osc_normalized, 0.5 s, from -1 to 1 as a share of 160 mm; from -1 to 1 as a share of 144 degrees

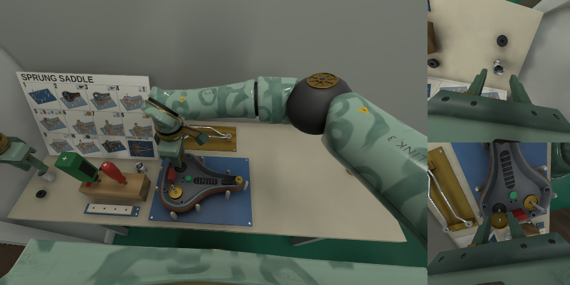R 396 128 120, -1 0 -100, -100 4 1, 37. L 354 604 68, 1 0 -100, -1 100 0, 50. Base. Camera 122 5 616, 56 4 -83, 6 -100 0

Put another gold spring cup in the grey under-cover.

[0.006, -0.005, -0.262, 0.003, -0.001, 0.000, 0.42, 0.000, 0.000, 0.000, 0.000, 0.000, 0.000, 0.10, 0.000, 0.000, 0.000]
